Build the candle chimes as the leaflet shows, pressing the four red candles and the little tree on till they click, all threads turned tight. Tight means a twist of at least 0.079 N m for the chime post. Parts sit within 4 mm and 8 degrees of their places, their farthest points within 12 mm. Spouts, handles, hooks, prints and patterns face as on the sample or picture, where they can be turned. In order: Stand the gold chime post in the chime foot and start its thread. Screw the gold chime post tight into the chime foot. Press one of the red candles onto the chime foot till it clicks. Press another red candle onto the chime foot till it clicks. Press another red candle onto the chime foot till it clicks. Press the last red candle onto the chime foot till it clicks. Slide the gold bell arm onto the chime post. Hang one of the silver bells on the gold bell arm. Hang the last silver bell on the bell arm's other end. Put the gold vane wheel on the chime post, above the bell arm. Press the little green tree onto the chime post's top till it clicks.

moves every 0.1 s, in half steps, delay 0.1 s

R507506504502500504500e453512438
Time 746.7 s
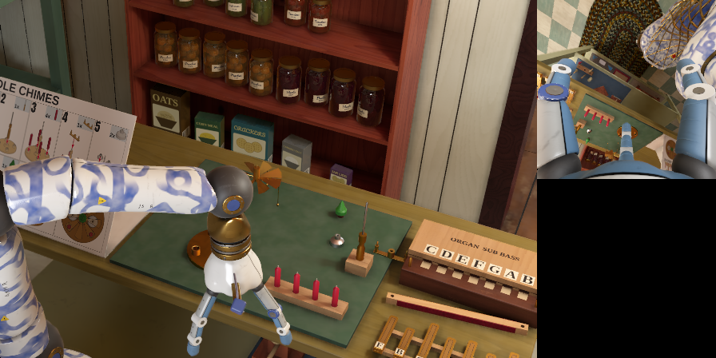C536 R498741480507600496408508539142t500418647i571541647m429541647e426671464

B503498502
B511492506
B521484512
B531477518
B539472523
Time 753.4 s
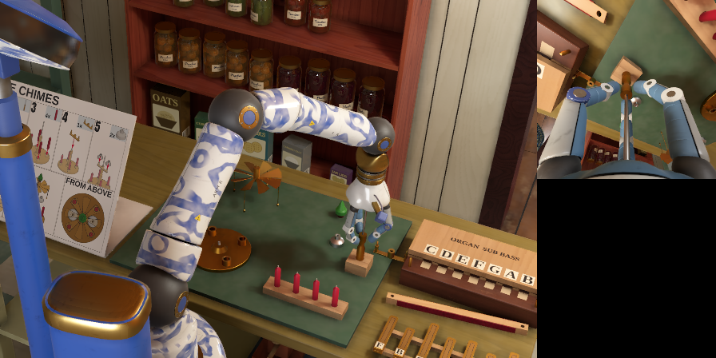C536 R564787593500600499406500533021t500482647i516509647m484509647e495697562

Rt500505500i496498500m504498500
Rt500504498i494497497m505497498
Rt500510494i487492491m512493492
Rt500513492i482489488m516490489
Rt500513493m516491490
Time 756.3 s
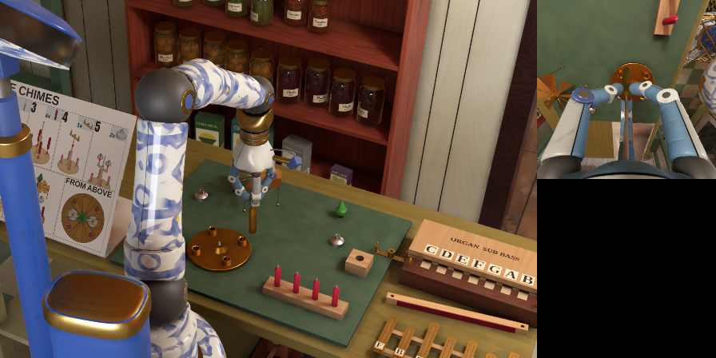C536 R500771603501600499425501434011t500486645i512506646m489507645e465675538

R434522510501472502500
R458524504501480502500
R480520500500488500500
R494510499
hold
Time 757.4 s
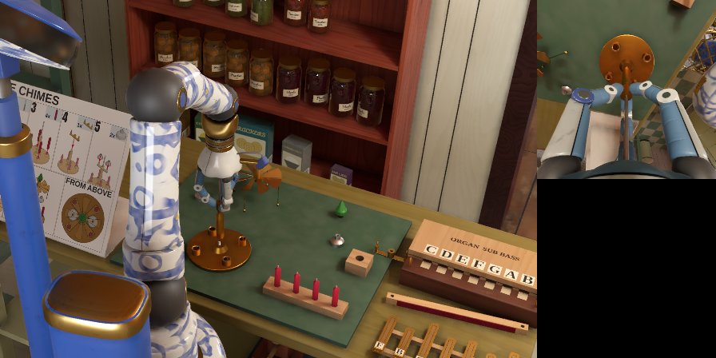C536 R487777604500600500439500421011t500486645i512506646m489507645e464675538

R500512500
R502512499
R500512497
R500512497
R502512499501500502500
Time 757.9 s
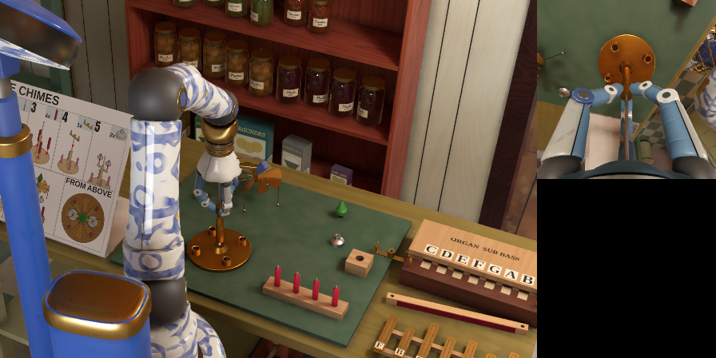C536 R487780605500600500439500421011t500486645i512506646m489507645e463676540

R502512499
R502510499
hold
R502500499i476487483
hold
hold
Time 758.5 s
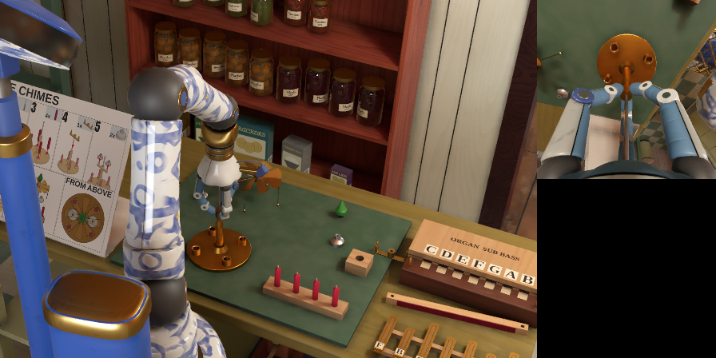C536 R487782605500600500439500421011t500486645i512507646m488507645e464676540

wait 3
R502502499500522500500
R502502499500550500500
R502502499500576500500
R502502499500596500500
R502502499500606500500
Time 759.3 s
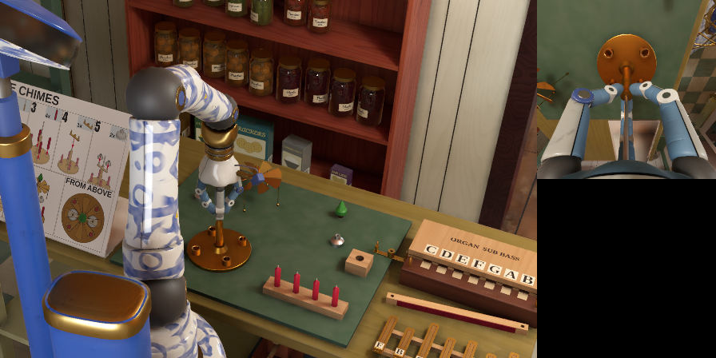C536 R487782605500600500408501461011t500486645i512507646m488507645e462676541

R502502499500606500500
R502502499500606500500e482500499
R502502499500608500500
R502502499500608500500
R503502498500606500500
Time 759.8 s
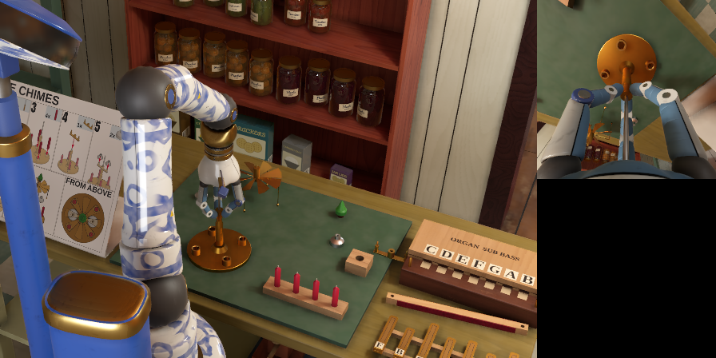C536 R487782605501600500417501555011t500487645i512507646m488507645e458677542

R503502498500606500500
R502502499500608500500i477485483m522486484e477504503
R502502499500608500500
R502502499500606500500
R503502498500606500500
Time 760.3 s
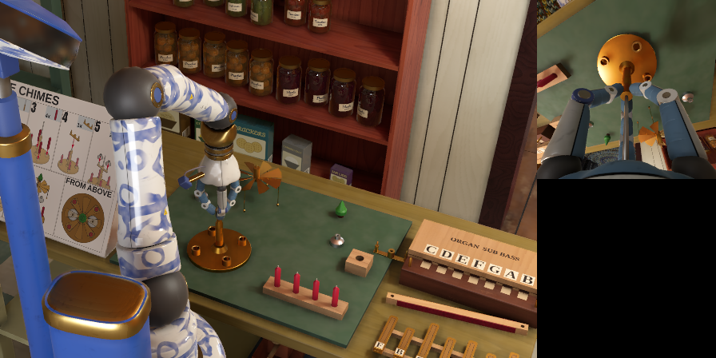C536 R487782605501600499500501600011t500487645i512506646m489507645e452678544

R503502498499606498500e471508505
R502502499499608498500
R502502499500608500500
R503502498500606500500e468510507
R500502497500606500500
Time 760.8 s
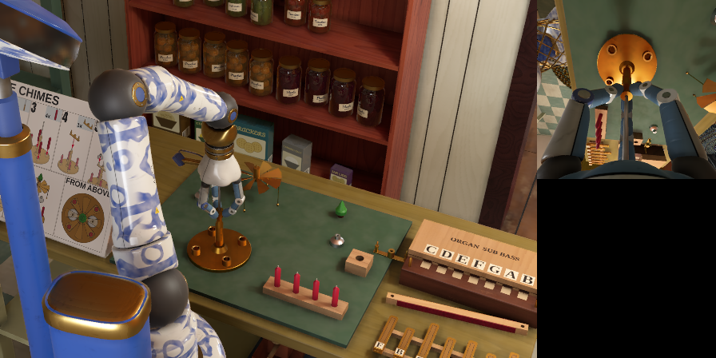C536 R487781605500600499584501555011t500486645i512506646m489507645e445682548

R500502497500606500500
R500502497500606500500e461518512
R502502499499606498500i476487483m521485484
R502502499499606498500
R502502499500606500500
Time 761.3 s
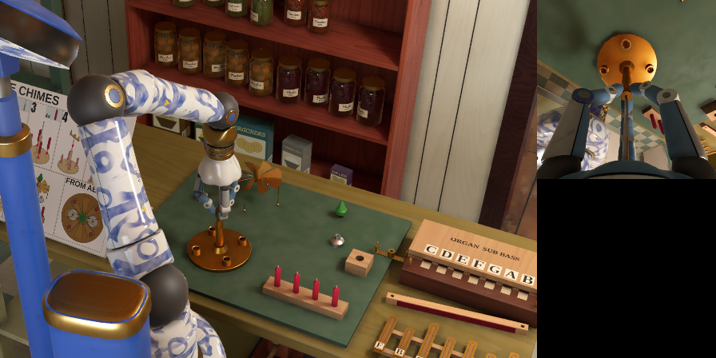C536 R487781605500600499592500461011t500486645i512506645m488507645e434688552

R500502497500608500500e461532515
R500502497500608500500
R500502497500606500500
R502502499500606500500
R502502499500606500500e465540520
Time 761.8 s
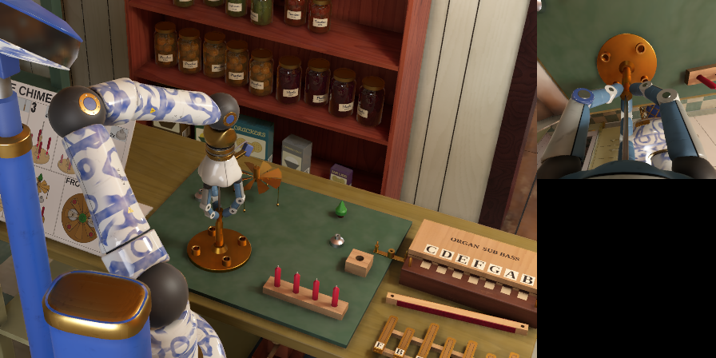C536 R487781605499600500518500402011t500486645i512506645m488507645e425697557

R502502499500608500500
R502502499498606501500
R502502499498606501500
R502502499499598498500
R502502499500564500500e484526509
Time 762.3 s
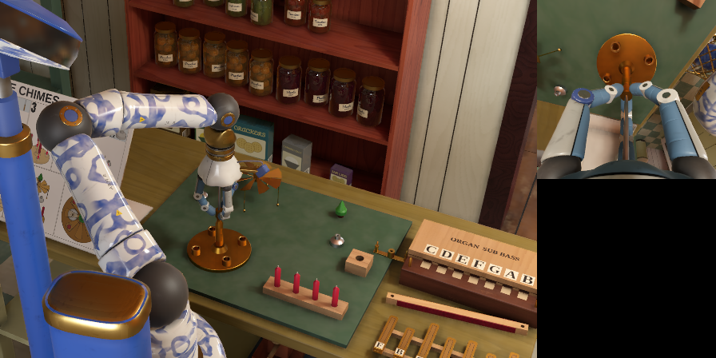C536 R486781605500600501430501429011t500486645i512507645m488507645e417708562

hold
R502502499500504500500
hold
hold
R502502499500496500500t500514493i482489489m517489489
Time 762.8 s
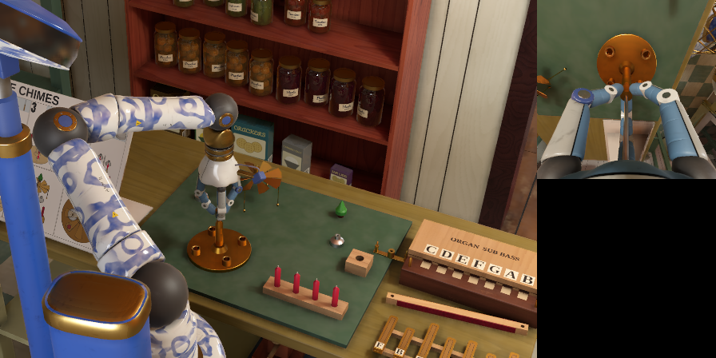C536 R486781605500600501422501437011t500486645i512507645m488507645e416710563

R502502499500494500500t500505498i493496497m506496497
R502502499500494500500t500499500i501500500m499500500
R502502499500494500500t500499500i501501500m499501500
R502504499500488500500t500498499i501501499m499501499
R502504499500476500500t500498499i502501499m499501499
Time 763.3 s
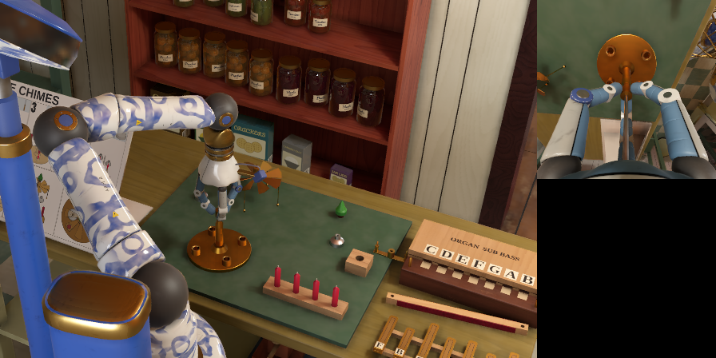C536 R486781605500600501427501432016t500484646i513508646m486508646e417709563

R502502499500444500500t500495500i505502500m496502500
R500502500500410500500t500495501i505503501m495503501
R502502499500394500500
R502502499500392500500e527454477
R502502499500390500500
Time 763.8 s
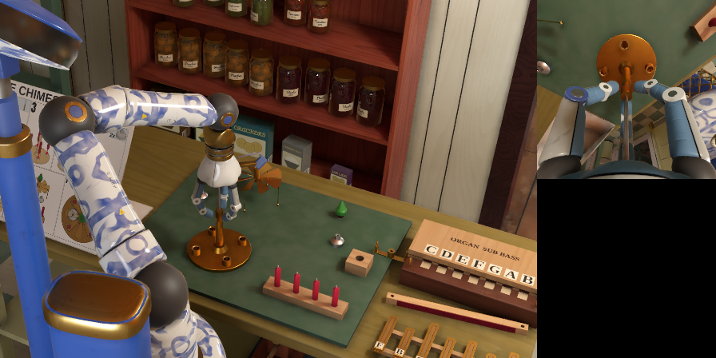C536 R487781605500600500495500400027t500479646i518511646m481511646e422700559

R502502499500392500500i501500500
R502502499502392499500
R502502499502392499500t500499500e534460472
R502500499500390500500
R500502500500390500500
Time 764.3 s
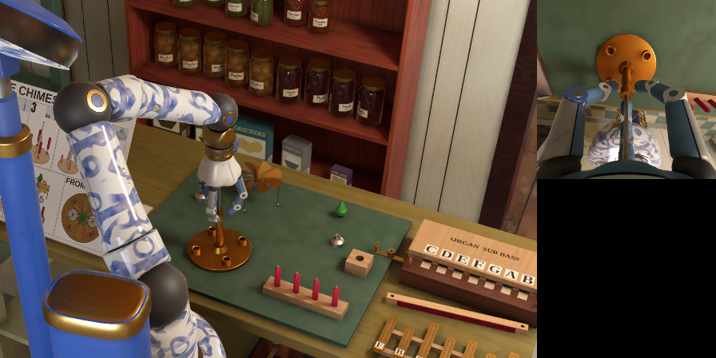C536 R487781605500600500582500442028t500478646i519511646m481511646e432689553

R502502499500392500500
R502502499500392500500e540470477
R502502499500392500500
R502502499500392500500
R502502499500390500500
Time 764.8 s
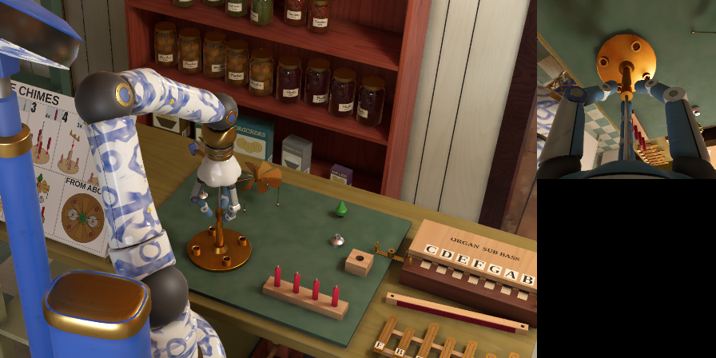C536 R487782604501600500592500538028t500478646i519511646m481511646e443682548

R501502502500392500500e534482482
R500500500501392502500
R502502499500392500500
R503502498500392500500
R502502499500392500500
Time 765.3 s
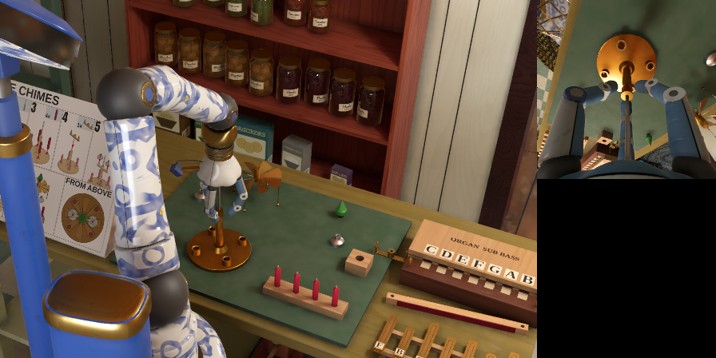C536 R487782604501600500517500598028t500478646i519511646m481511646e452678544

R500502500498392501500e520492487
R500502500500392500500
R502502499500392500500
R503502498500390500500
R502502499500390500500
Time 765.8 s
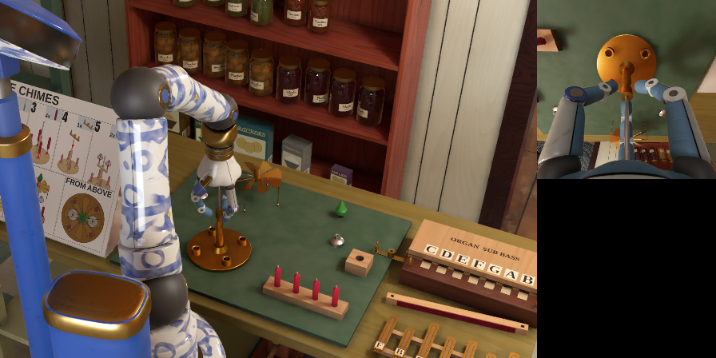C536 R487782604500600500426501567028t500478646i519511646m481511646e458677542

R500502500500392500500
R502502499500392500500e511496491
R502502499500390500500
R500502500500390500500
R502502499500392500500
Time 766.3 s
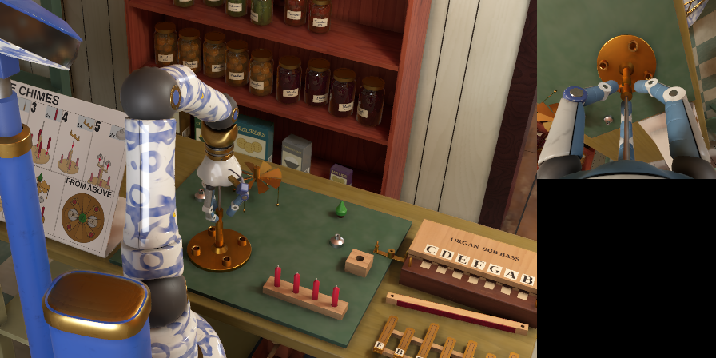C536 R487782605500600499404500474028t500478646i519511646m481511646e462676541

R502502499500392500500
R502502499500398500500
R502502499500436500500
R502502499500476500500
hold
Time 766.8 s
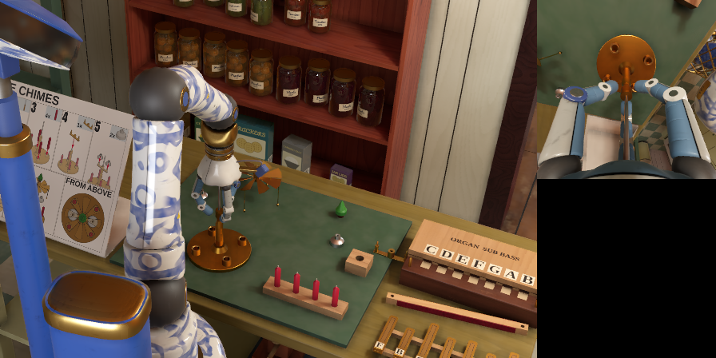C536 R487782605501600499442500418028t500478646i519511646m481511646e464676541

hold
Rt500502500i498499500m501499500
R500502500500502500500t500508500i493496500m506497500
Rt500503500i498499500m502499500
R502502499500504500500t500509497i488494495m512494495
R502502499500508500500t500503500i497499500m502499500
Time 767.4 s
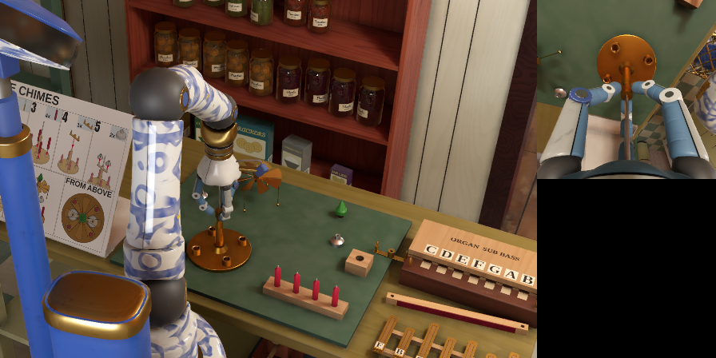C536 R487782605501600499441500419017t500484646i514508646m486508645e464676541

R500502497501518502500t500503501i500500501m499500501
R502502499501552502500t500504498i494497497m506497497
R502502499500588500500t500512492i482490488m517490489e484500499
R500504500498606501500t500520487i474485480m526485480
R500502500500610500500t500519489m525485482
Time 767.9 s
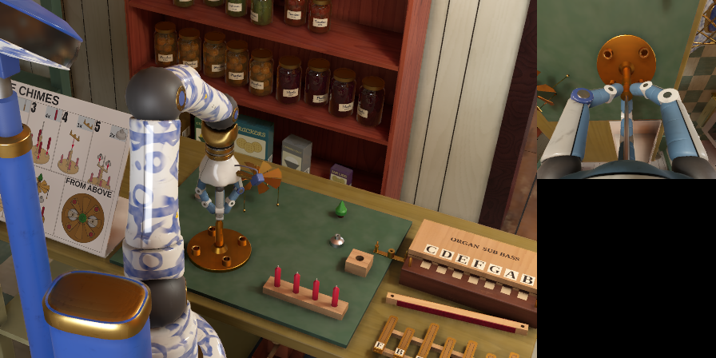C536 R487782605500600499407500464012t500486645i512506645m488507644e462676541

R502500499500610500500i476487482m523486483
R502500499500610500500
R502500499500610500500e482500499
R502500499500610500500
R502500499500608500500
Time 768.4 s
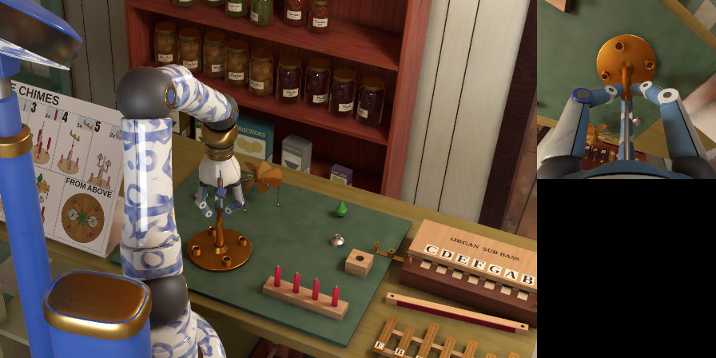C536 R487782605500600499420501560011t500487645i512507645m488507644e458677543

R502500499500610500500
R502500499500610500500e478502501
R502500499500610500500
R502500499500608500500
R502500499500610500500
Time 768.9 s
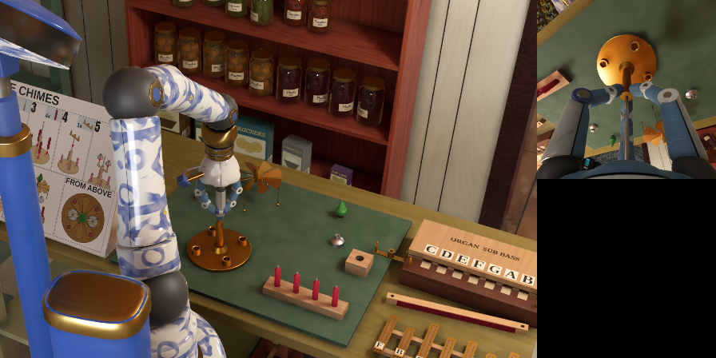C536 R487782605500600500509500600011t500487645i512507645m488507644e452678544

R502500499500608500500e472508503
R502500499500610500500
R502500499500608500500
R502500499500610500500e465512507
R502500499500610500500
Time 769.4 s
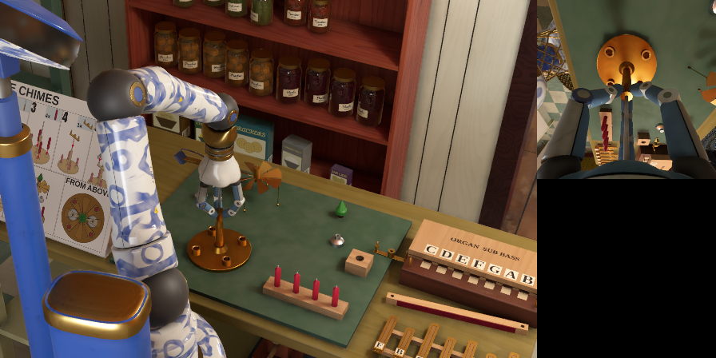C536 R487782605500600500589500546011t500487645i512506645m488507644e444682548

R502500499500610500500t500518489i475488482m523485483
R503500498500608500500e459520512
R500500497500608500500
R500500497499610498500
R502500499500610500500
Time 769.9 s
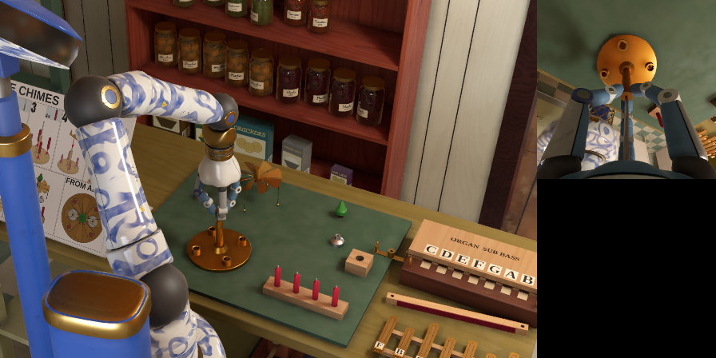C536 R487782605500600500586500449011t500487645i512507645m488507644e433688552

R502500499500610500500e458534517
R502500496500610500500
R500500497499608498500
R500500497500610500500
R500500497500610500500e467542520
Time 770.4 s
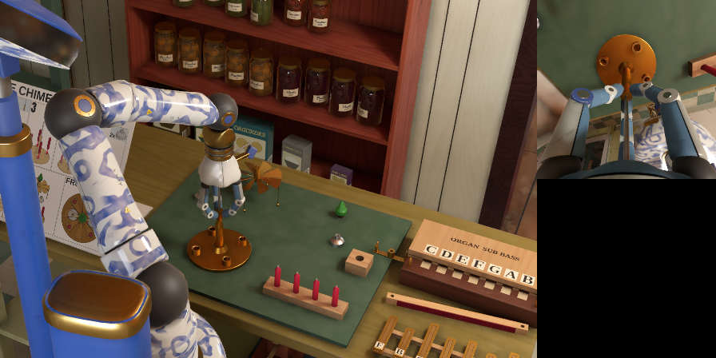C536 R487781605501600500502500400011t500487645i511507645m488507644e423699558

R502500499500608500500
R502500499500608500500
R502500499500602500500
R502500499500566500500
hold
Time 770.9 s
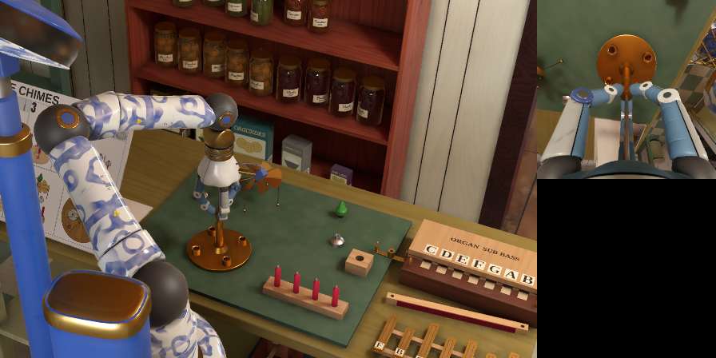C536 R487781605501600500425501434011t500487645i511507645m488507644e417709563

hold
R502500499498500501500
hold
R502500499500500500500
Rt500514493i481490488m518489488
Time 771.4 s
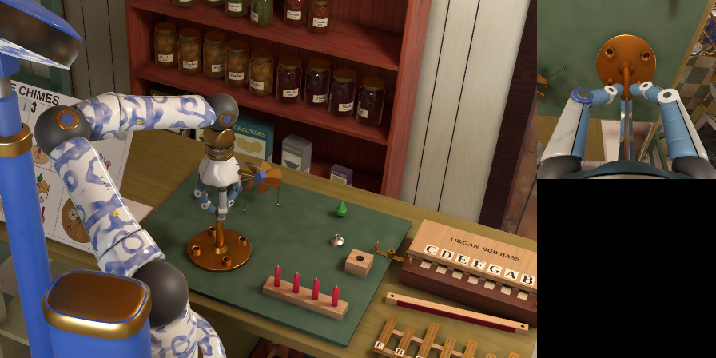C536 R487781605500600500424500435011t500487645i511507645m488507644e417709563

R502500499500498500500t500505498i493497497m507496497
R502500499500494500500t500499500i501500500m499500500
R502502499500494500500t500499500i501501500m499500500e498498497
R500502500500494500500t500498499i501501499m499501499e498500497
R500502500500488500500t500498499i501501499m499501499
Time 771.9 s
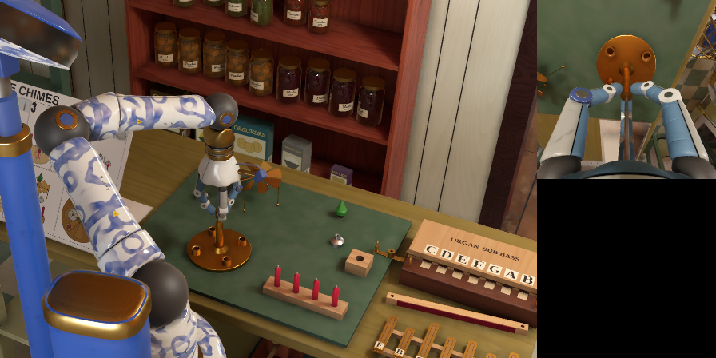C536 R487781605501600500426500432016t500484645i514508645m486508645e417709563

R500502497500476500500t500498500i502501500m498501500
R500502497501442502500m499501500
R502502499501410502500t500498501i502501501m498501501
R503500498500396500500t500497501i503501501m497501501
R502500499500392500500t500497501i503502501m497501501e525456476
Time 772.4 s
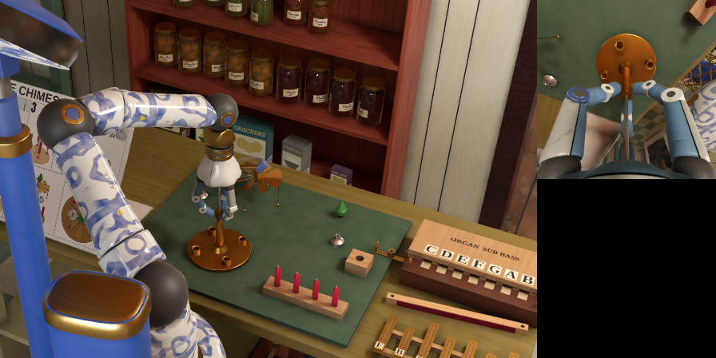C536 R487781605500600500477500403022t500481645i516510645m484510645e421702560

R502502499500390500500t500497501i503501501m497501501
R502502499500390500500i502501501m498501501
R502502499500392500500
R502502499500392500500
R503502500501392502500t500499500e538462474
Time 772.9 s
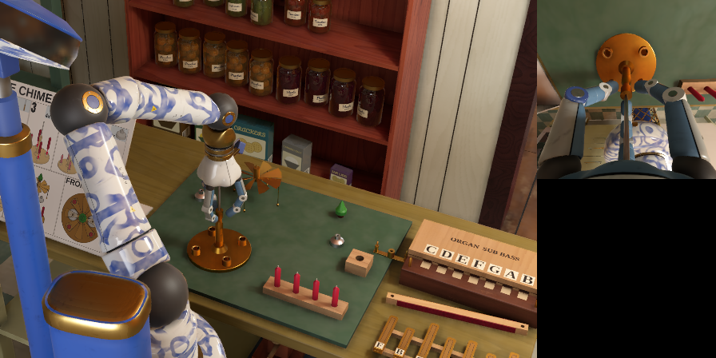C536 R487782605501600499570499429027t500478646i519511647m481511646e430691554

R502500499501392502500
R502500499500392500500
R502502499500392500500
R502502499500392500500
R502502499500392500500e537476479
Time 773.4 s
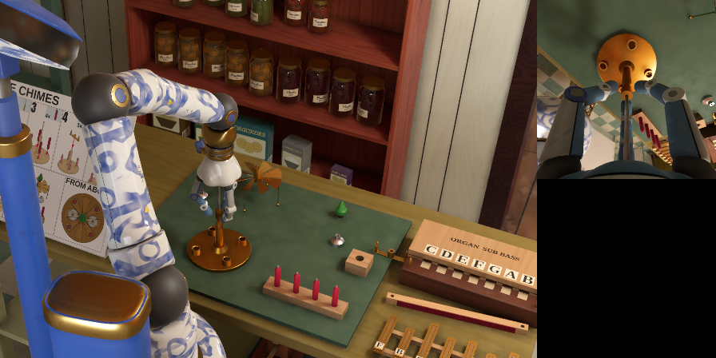C536 R487782604501600499598500521028t500478646i519511647m481511646e441683548

R500502500500392500500
R501502502501392502500
R502502499500392503500
R502502499500392500500
R502502499500392500500e525490483
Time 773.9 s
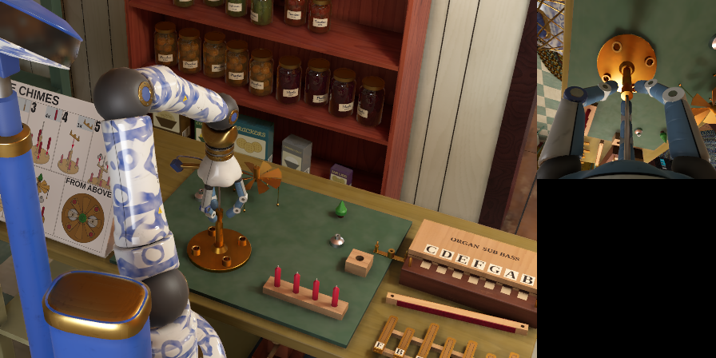C536 R487782605500600500535500594028t500478646i519511647m481511646e450679545

R502500499500392500500
R502502499500392500500
R500502500500390500500
R502502499498390501500
R503502500498392501500
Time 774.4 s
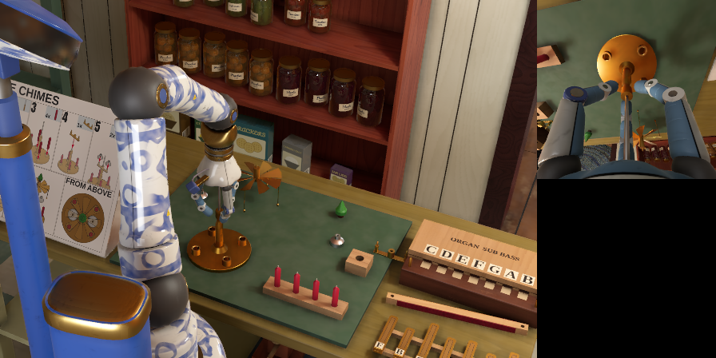C536 R487782604501600499440501580028t500478646i519511647m481511646e457677543

R502502499501392502500e514494489
R502502499501392502500
R500502497500390500500
R502502499500392500500
R502502499500392500500
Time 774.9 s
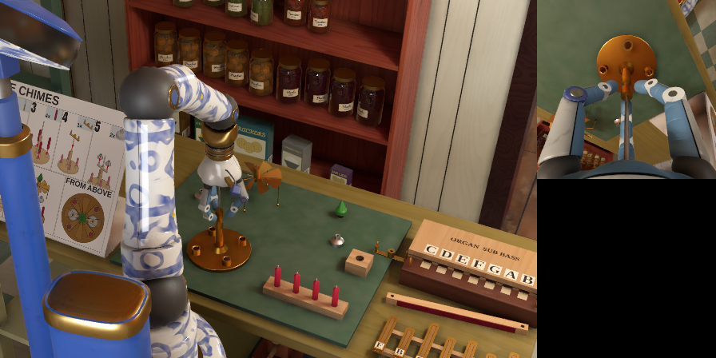C536 R487782604500600499400500493028t500478646i519511647m481511646e461676542

R500502500500392500500
R500502500501392502500
R502502499501398502500
R502502499500436500500
R502502499500476500500
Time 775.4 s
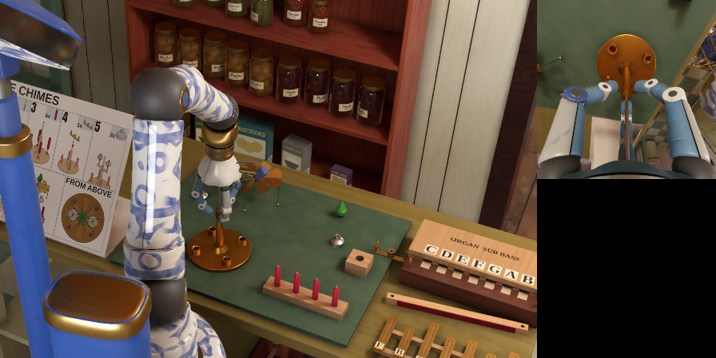C536 R487782605500600499441500419028t500478646i519511647m481511646e465676541

hold
hold
Rt500502500i498499500m502499500
R499502498500502500500t500508500i496498500m507496500
Rt500510500i496497500m506497500
R500502500500504500500t500505500i496497500
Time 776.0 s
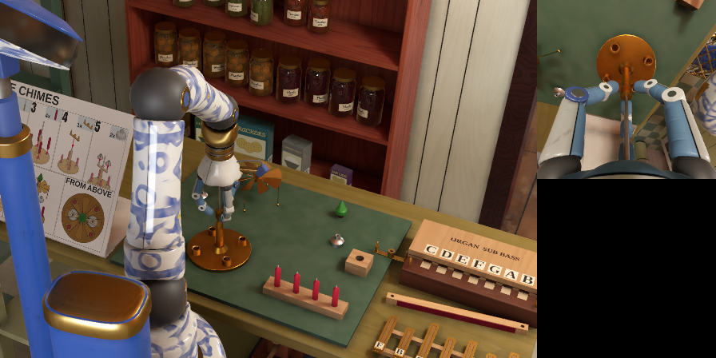C536 R487782604500600499442499418021t500482646i516510647m484509647e465676541

R502502499500508500500t500499500i495497500m504498500
R500504497500518500500t500502499i499500499m501499499
R502504499500552500500t500509496i491495495m509495495e488498497
R502504499500588500500t500516493i485492490m516491490
R502504499500606500500t500519490i480489487m521487486
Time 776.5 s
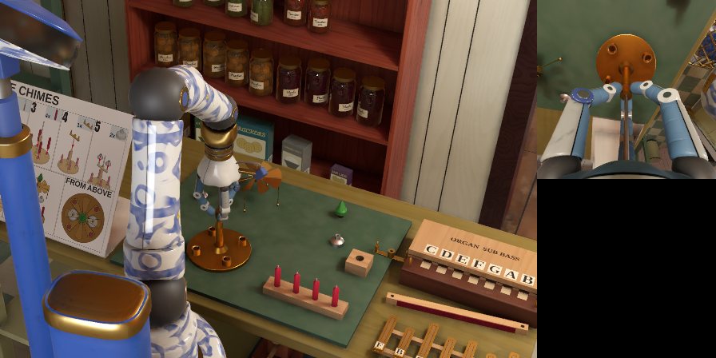C536 R487782605500600499422500437013t500486646i513507646m488508646e463676541

R500504497500610500500t500520489i478488485m522486484
R499504498500610500500t500521488i476487483m524484482
R500506497500610500500t500522487i475486482m525483480e480500500
R502506499500610500500
R500504500500610500500
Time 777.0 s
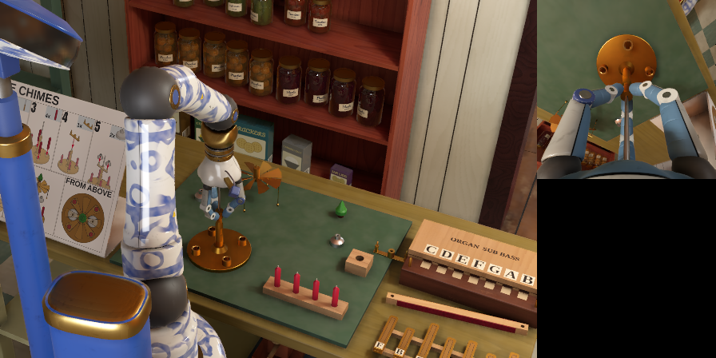C536 R487782604500600500405501533011t500487646i512506645m489508645e458677543

R500504500500610500500
R502504499500610500500
R502504499500608500500e478504501
R502504499500610500500
R500504500500610500500
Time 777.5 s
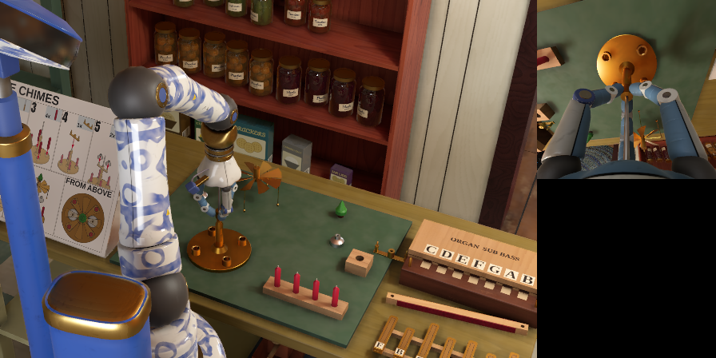C536 R487782605501600499477501597011t500487646i512506645m489508645e453678544

R502504499500610500500
R502504499500608500500e470506503
R502504499500610500500
R502504499500610500500
R502504499500610500500e463512508
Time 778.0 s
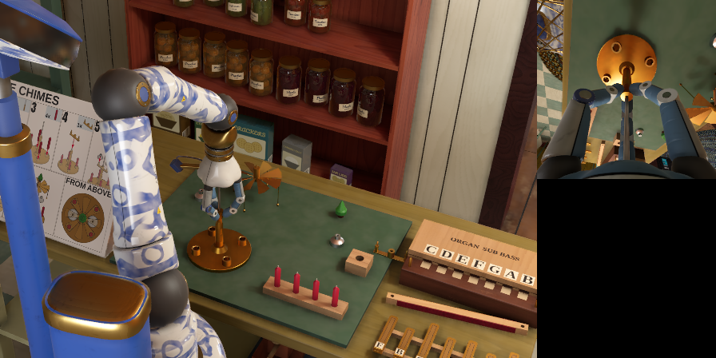C536 R487782605500600499571500571011t500487646i512506645m489508645e446681547

R502504499502610499500i475487482m524482480
R502506499500610500500
R502504499500610500500e457524513
R502504499499608498500
R500504497499608498500
